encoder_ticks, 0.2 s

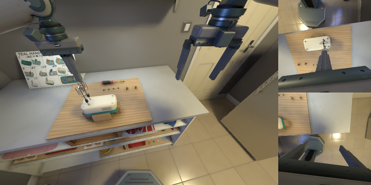R joints 127 47 -92 117 -56 101 -107, 451 -224 1194, 0 0 -100, 0 -100 0, 128. L joints 118 53 -90 113 114 -103 -105, 502 285 1149, 0 0 -100, -21 98 0, 0. Torso joints 671. Base. Camera 138 0 1401, 73 0 -69, 0 -100 0
3489,2581,1006,3378,1411,3192,830,128,3386,2647,1024,3329,3349,872,851,0,671,0,0,2048

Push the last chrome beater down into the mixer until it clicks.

3489,2581,1006,3378,1411,3192,830,128,3381,2650,1023,3336,3345,877,852,0,671,0,0,2048
